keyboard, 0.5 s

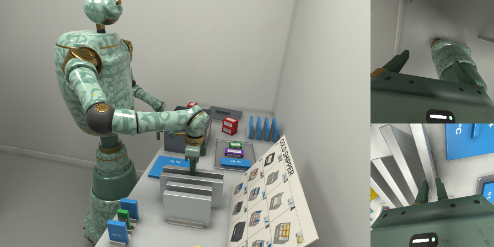R 39 517 674, 0 100 -1, 17 1 99, 20. L -160 735 1347, -1 100 0, -8 0 -100, 110. Base. Camera 1498, 1 44 90, 100 -2 0

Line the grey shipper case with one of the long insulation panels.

R> d2 r56 w10 e3 x3
